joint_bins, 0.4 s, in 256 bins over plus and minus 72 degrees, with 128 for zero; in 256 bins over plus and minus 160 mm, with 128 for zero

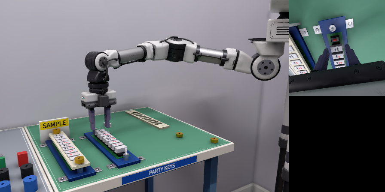R joints -9 101 -103 62 -73 84 101, 747 413 876, 0 1 -100, -54 -84 -1, 43. Torso joints 581. Base. Camera 239 1177 1186, 39 -89 -22, -92 -40 -1

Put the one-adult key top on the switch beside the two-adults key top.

139 128 133 134 126 130 72 100 128 128 128 128
